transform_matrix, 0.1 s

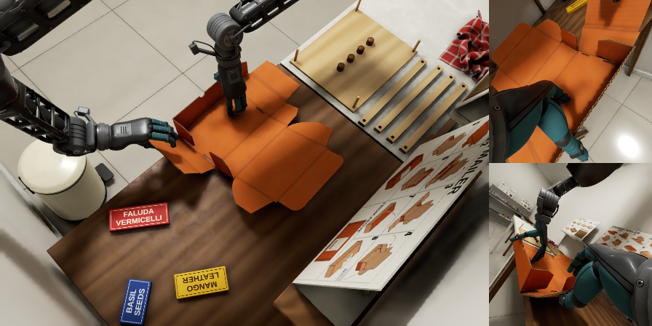R 51 -295 106, 23 54 -81, 31 74 59, 47, tips 15 15 124, 21 77 126, 4 77 125, -13 77 122. L -27 -63 36, -32 4 -95, -94 11 33, 96, tips 15 11 123, 21 -103 125, 3 -106 125, -12 -105 122. Base. Camera 580 -443 1079, -34 27 -90, 53 84 5
right matrix: -0.922 0.309 0.234 0.051 0.387 0.744 0.544 -0.295 -0.006 0.592 -0.806 0.106; gripper: 0.047; thumb: 0.015 0.015 0.124; index: 0.021 0.077 0.126; middle: 0.004 0.077 0.125; ring: -0.013 0.077 0.122
left matrix: -0.111 -0.939 -0.324 -0.027 -0.994 0.105 0.035 -0.063 0.001 0.326 -0.945 0.036; gripper: 0.096; thumb: 0.015 0.011 0.123; index: 0.021 -0.103 0.125; middle: 0.003 -0.106 0.125; ring: -0.012 -0.105 0.122
base: 0.000 0.000 0.000

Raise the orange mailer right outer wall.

right matrix: -0.973 0.188 0.132 0.045 0.230 0.807 0.544 -0.264 -0.005 0.560 -0.828 0.128; gripper: 0.044; thumb: 0.014 0.018 0.125
left matrix: -0.113 -0.932 -0.344 -0.028 -0.994 0.106 0.039 -0.061 0.000 0.346 -0.938 0.032; index: 0.021 -0.105 0.125; middle: 0.004 -0.110 0.125
